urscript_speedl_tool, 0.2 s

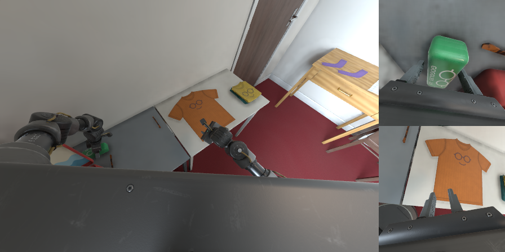R 93 663 342, -21 79 58, 54 -40 74, 30. L -630 830 269, -42 88 -23, 48 0 -88, 84. Base. Head 3 61. Camera 863, 0 88 48, 100 0 0

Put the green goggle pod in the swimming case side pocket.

speedl(in_tool([0.000, 0.000, 0.000, 0.00, 0.00, 0.00]), a=5) # right
rq_move(185) # right
speedl(in_tool([-0.004, 0.000, 0.010, 0.00, 0.00, 0.00]), a=5) # left
rq_move(60) # left
set_base([0.000, 0.000, 0.00])
set_head([0.00, 0.00])
